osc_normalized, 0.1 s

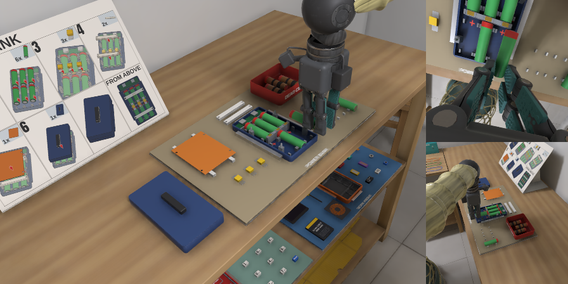R 614 133 71, 0 -1 -100, 34 -94 1, 17. Camera 103 533 556, 73 -24 -64, -39 -92 -9

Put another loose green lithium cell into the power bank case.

[-0.005, 0.010, -0.011, 0.000, 0.000, 0.001, 0.82]
